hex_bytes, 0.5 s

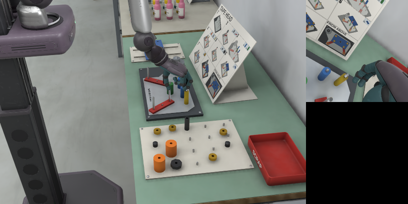R 65 737 1149, 0 100 1, 100 0 2, 44, tips 15 17 124, 24 77 125, 7 77 125, -10 41 65, -21 39 59. Base. Camera 845, -2 57 82, 100 3 0

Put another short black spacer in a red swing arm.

36493C8E580C7EBAB289C800800800800800800800800800800800800800800800800800800
